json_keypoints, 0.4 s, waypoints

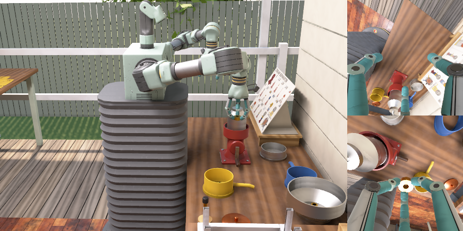R 430 -127 278, 1 0 -100, -15 -99 0, 26, tips 0 -20 146, 19 12 146, -19 9 146. L 339 329 348, 0 0 -100, 51 86 0, 108, tips 0 62 147, 54 -31 147, -54 -31 147. Base. Camera 210 -1627 861, -4 93 -36, 100 4 -1
{"right": {"points": [429.4, -126.6, 397.5, 433.5, -104.3, 277.5, 426.6, -149.7, 277.6], "thumb": [0.0, -20.1, 146.2], "index": [19.1, 11.6, 146.2], "middle": [-18.5, 8.7, 146.3]}, "left": {"points": [338.7, 328.6, 468.4, 371.5, 383.7, 348.5, 306.2, 273.5, 348.4], "thumb": [0.0, 62.0, 146.6], "index": [53.6, -31.3, 146.6], "middle": [-53.9, -30.9, 146.6]}, "base": [0.0, 0.0, 0.000]}

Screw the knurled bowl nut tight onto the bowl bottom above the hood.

{"right": {"points": [438.1, -63.5, 437.6, 435.4, -48.4, 317.6, 441.5, -78.8, 317.7], "thumb": [0.0, -5.8, 140.0], "index": [0.9, -0.1, 136.2], "middle": [2.5, 1.7, 136.3]}, "left": {"points": [338.8, 329.0, 468.4, 371.7, 384.3, 348.5, 306.2, 273.8, 348.3], "thumb": [0.0, 62.2, 146.6], "index": [53.7, -31.5, 146.6], "middle": [-53.9, -30.8, 146.7]}, "base": [0.3, 0.0, 0.000]}
